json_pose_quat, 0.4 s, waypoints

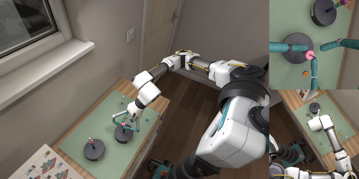R 430 63 994, 33 39 -86, 94 -23 26, 31, tips 0 -22 168, 18 11 167, -19 11 168. Camera 155 366 1763, 35 -56 -75, -82 -57 4
{"arm": {"position": [0.430, 0.063, 0.994], "rotation": [0.046, -0.740, -0.617, -0.263], "gripper": 0.031, "thumb": [0.000, -0.022, 0.168], "index": [0.018, 0.011, 0.167], "middle": [-0.019, 0.011, 0.168]}}

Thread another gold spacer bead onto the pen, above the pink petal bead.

{"arm": {"position": [0.430, 0.063, 1.026], "rotation": [0.046, -0.737, -0.621, -0.264], "gripper": 0.034, "thumb": [0.000, -0.023, 0.168], "index": [0.020, 0.012, 0.167]}}
